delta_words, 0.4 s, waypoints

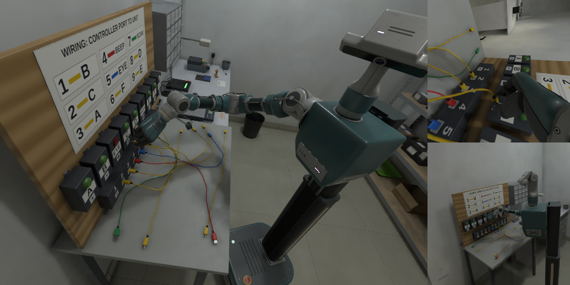R -216 559 605, -72 69 6, -9 0 -100, 2, tips 15 34 124, 16 57 126, 7 45 63, -10 43 56, -22 42 51. Base. Camera 1562, 10 65 76, 99 -15 0

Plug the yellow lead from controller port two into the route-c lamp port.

R left 2 away 1 tipaway 0 close 2t502515495i503485495m500499501r500500500l500500501 B500500500
